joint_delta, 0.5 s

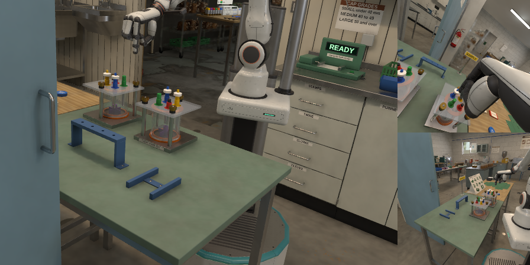R joints 97 -1 123 48 69 -124, 212 -464 295, 32 -8 -94, 82 -47 32, 0, tips 30 63 114, 24 68 177, 9 62 106, -14 57 94, -31 55 85. Torso joints 540. Base. Camera 1745 91 611, -92 -16 -37, -21 97 11

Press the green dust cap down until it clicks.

R518466523475527500500t500500500i500500500m500500501r500500500l500500500 B500500500
